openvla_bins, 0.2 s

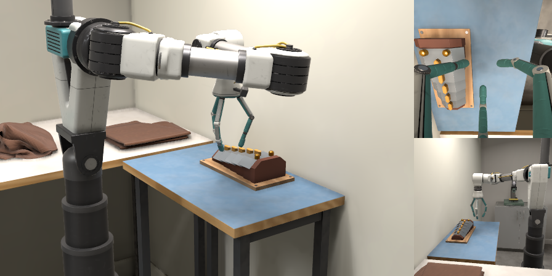R 60 17 1731, 1 96 29, -100 3 -5, 63, tips 0 -38 200, 33 19 199, -32 19 200. Camera 1486, -1 -96 -28

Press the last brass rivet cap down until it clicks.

114 133 124 129 128 128 92 128 128 128 128 128 128 128 128 128
